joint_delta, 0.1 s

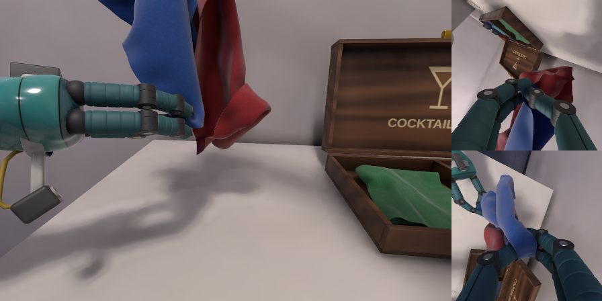R joints 148 27 -112 67 135 -69 37, 507 87 379, 36 13 -93, 86 34 38, 0, tips 0 -2 145, 12 4 148, -12 2 146. L joints 28 67 -37 132 41 -12 -40, 424 85 154, 55 -82 -16, 69 56 -46, 0, tips 0 1 145, 12 -2 146, -12 -5 148. Torso joints 481. Base. Head 6 22. Camera 201 9 213, 92 9 -37, 10 -99 0

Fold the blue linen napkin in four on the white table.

R500500500500500500501500t500523486i500478488m500482490 Lt500478486i500516491m500522488 B500500500
